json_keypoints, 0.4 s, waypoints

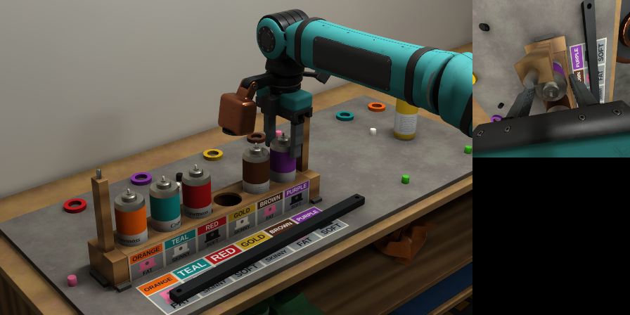R 650 -207 137, 0 0 -100, -95 30 0, 61. Base. Camera 29 897 738, 49 -75 -44, -84 -55 -1
{"arm": {"points": [649.8, -206.9, 256.9, 688.3, -219.3, 136.8, 610.7, -194.8, 137.0]}, "base": [0.0, 0.0, 0.000]}

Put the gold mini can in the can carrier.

{"arm": {"points": [643.1, -239.7, 335.5, 681.5, -253.0, 215.5, 604.5, -226.3, 215.6]}}
